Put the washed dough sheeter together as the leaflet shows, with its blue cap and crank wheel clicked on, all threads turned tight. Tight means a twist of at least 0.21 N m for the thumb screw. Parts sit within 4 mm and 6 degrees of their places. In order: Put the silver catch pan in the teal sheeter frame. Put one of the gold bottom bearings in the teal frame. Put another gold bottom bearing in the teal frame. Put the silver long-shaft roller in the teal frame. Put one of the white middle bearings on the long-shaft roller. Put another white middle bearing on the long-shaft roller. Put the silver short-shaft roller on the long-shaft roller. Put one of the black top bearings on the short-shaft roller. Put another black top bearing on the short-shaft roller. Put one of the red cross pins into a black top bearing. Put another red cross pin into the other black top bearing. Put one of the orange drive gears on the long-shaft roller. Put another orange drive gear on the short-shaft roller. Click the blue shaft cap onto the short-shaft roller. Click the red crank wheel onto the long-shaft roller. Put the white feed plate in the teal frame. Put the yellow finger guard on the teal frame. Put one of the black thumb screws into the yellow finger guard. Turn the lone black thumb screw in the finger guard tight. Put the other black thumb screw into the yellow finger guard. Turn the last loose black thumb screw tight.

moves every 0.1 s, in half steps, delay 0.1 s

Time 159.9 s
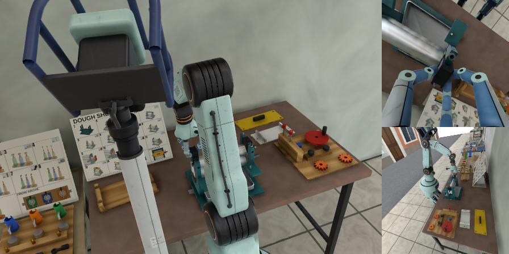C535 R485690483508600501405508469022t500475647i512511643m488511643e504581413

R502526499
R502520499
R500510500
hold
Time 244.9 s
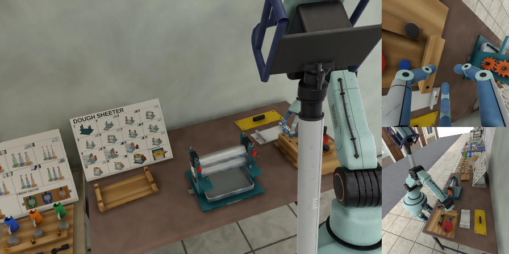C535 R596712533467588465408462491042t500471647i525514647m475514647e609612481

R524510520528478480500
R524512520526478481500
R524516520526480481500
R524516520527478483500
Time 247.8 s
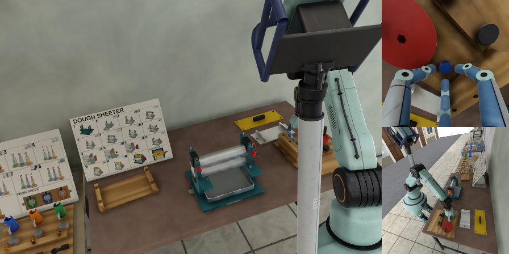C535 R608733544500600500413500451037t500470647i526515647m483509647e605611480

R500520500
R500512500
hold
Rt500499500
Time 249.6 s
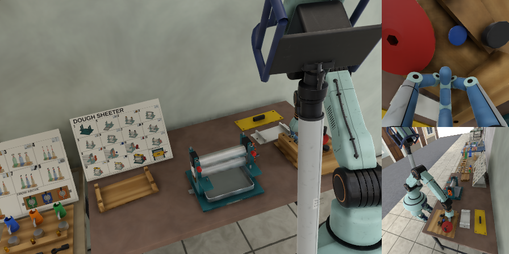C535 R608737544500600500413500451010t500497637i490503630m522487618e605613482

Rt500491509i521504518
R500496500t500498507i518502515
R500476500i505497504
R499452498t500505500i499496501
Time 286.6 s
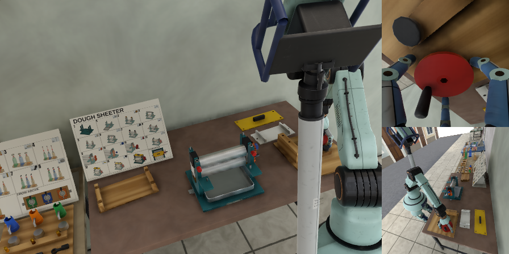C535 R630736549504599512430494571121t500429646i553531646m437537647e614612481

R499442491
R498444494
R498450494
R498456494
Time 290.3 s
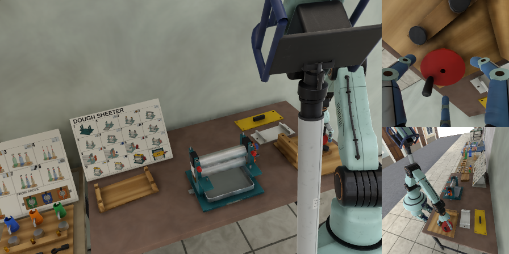C535 R629726547504599512431494573121t500429646i554531646m437536647e613607476

R501532504
R502528503
R501522502
R501512502
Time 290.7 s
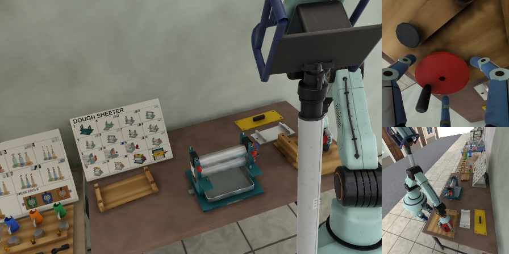C535 R629734548504599512431494572121t500429646i554531646m437536647e613611480

hold
hold
hold
Rt500506500i495497500m504498500
hold
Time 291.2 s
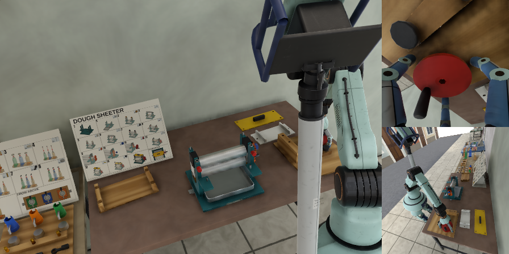C535 R629736548504599512431494573121t500429646i553531646m437536647e613612481

Rt500505500i495497500m504498500
Rt500503500i495497500m504497500
Rt500503500i495497500m504497500
Rt500503500i495497500m504497500
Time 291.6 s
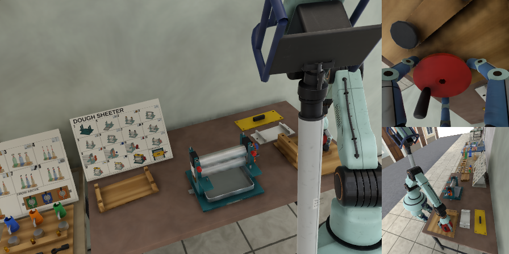C535 R629736548504599512431494573107t500436646i547527646m443533647e613612481

Rt500504500i495497500m504498500
Rt500504500i496497500m504498500
Rt500504500i500500501m505498500
Rt500502500i501501500m501500500
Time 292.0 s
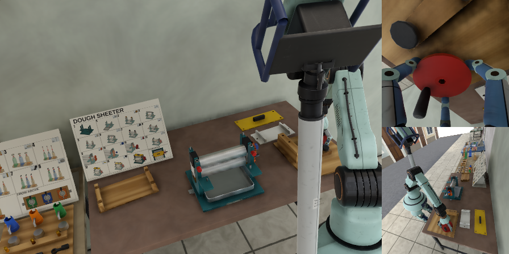C535 R629736548504599512431494572098t500440646i543524647m446531646e613612481

Rt500513500i482490497m517490500
Rt500528497i464480488m535479494
Rt500539493i456474479m548471486
Rt500538492i468481485m546469485
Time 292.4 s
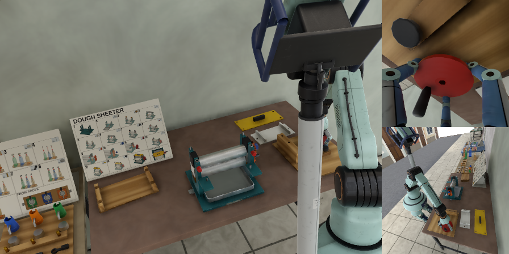C535 R629736548504599512431494573085t500444646i531518644m451532647e614612481

Ri473484489
Rt500537493i475485491m544467485
hold
Ri474484490m543465484
hold
Rm542464484
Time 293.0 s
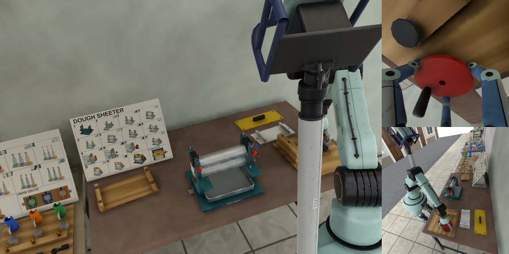C535 R629736548505599512431495572083t500444646i529518643m451531647e613612481

hold
R499494498
Ri475484491m541464485
hold
Ri476484492m540464485
hold
Rt500512500i494496499m520481498
Rt500484499i519511502m489507500
Rt500480497i520512502m487509499
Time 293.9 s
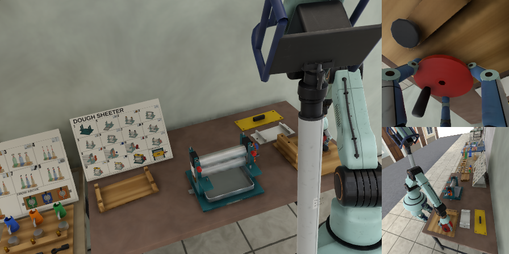C535 R629736548505599512431494572085t500443646i530519644m450530647e613612481

Rt500477495i520513500m485511497
R500500500t500489498i517510497m490506498
Rt500500502i508504498m498500500
Rt500507503i501499500m502497501
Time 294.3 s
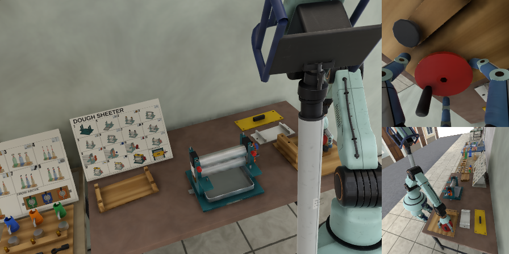C535 R629735548504599512431494572130t500420643i553532646m435540645e613611480

Rt500508503i498497502
hold
Rt500503501
hold
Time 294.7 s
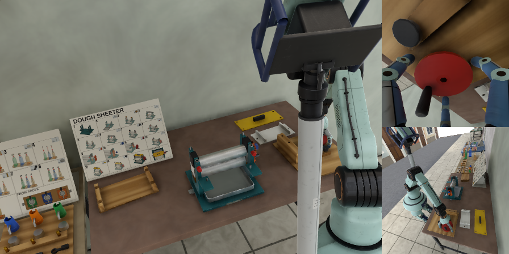C535 R629735548504599512431494573123t500428646i554532646m437537646e613611481

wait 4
R500502500
hold
R500502500
hold
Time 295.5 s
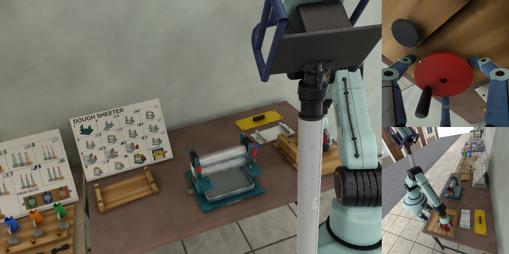C535 R629735548504599512431494573122t500429647i554531646m437537646e613612481

hold
hold
R500476497
R498452494
R497442492
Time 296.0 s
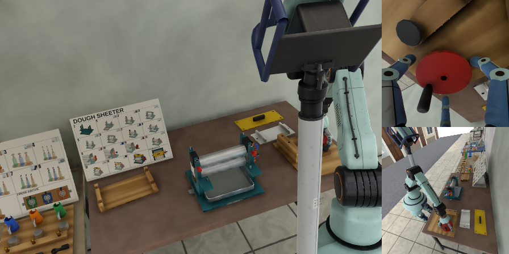C535 R629732548504599512431494572122t500429647i554531646m437537646e613610480

R497444492
R498450494
R499456496
R498468497
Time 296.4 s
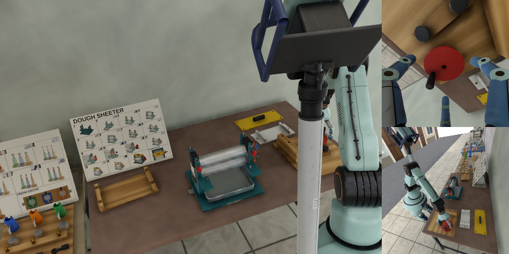C535 R629720546504599512431494573122t500429647i554531646m437537646e612604473

R499482498
hold
hold
hold
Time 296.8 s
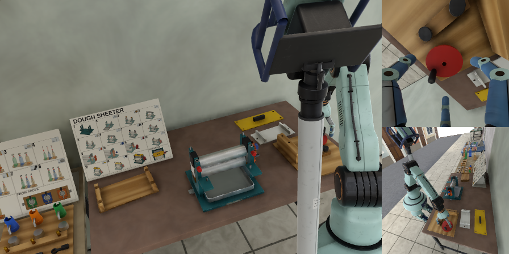C535 R628717546504599512431494573122t500429647i554531646m437537646e612601471

hold
hold
Rt500501500i507504500m502498500
hold
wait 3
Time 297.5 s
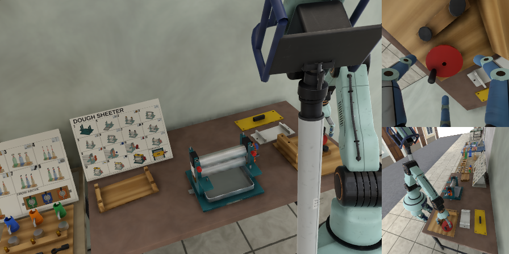C535 R628717546504599512431494573124t500430647i561535647m439535646e612601471

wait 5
Rt500499500i493496500m498501500
hold
hold
hold
hold
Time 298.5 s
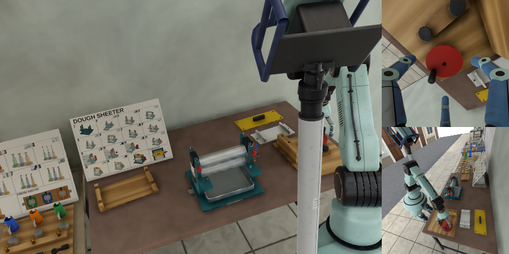C535 R628717546504599512431494573121t500429647i554531647m437536646e612601471

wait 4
R498518501500494500500
R496534501500490500500
R498540501500492500500
R500538503
